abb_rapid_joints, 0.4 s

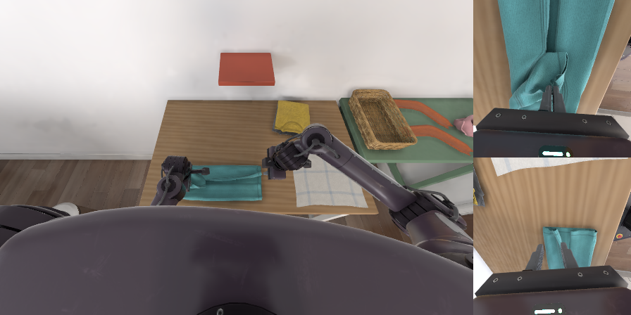R joints 33 39 -54 114 -79 -45 42, 403 -84 120, 23 20 -95, -96 -9 -26, 34. L joints -24 10 -9 116 17 -87 91, 337 241 35, 7 10 -99, -99 -9 -8, 3. Torso joints 817. Base. Camera 118 6 728, 46 5 -88, 10 -99 0
T_ROB_R: MoveAbsJ [33.1,38.9,-54.2,113.6,-78.8,-45.3,42.2], vmax, fine, tool0;
T_ROB_R: g_MoveTo 34.3;
T_ROB_L: MoveAbsJ [-24.4,10.3,-9.2,116.0,17.2,-87.0,91.3], vmax, fine, tool0;
T_ROB_L: g_MoveTo 2.5;
Set_torso [816.5];
Set_base [0.0,0.0,0.0];

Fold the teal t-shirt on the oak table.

T_ROB_L: MoveAbsJ [-25.7,9.5,-5.0,116.9,0.2,-86.3,104.4], vmax, fine, tool0;
T_ROB_L: g_MoveTo 0.6;
Set_base [0.1,0.0,0.0];
